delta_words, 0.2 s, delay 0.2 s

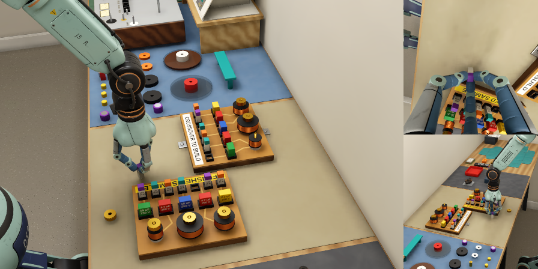R -182 763 837, -1 100 0, 100 1 9, 8, tips 0 -14 146, 10 7 146, -9 5 146. Base. Camera 809, -3 63 78, 100 5 0

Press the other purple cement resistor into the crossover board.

R right 43 up 31 away 11 cw 7 close 8t500511495i485490491m513493492 B500500500
